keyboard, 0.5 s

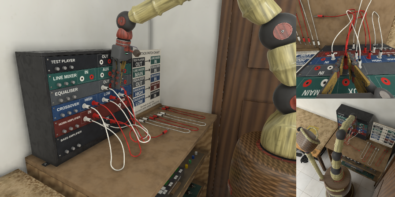R -141 185 925, -18 98 12, -52 1 -85, 12. Base. Camera 461, 0 27 96, 100 0 0

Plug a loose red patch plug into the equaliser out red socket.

> a19 r1 w11 x12
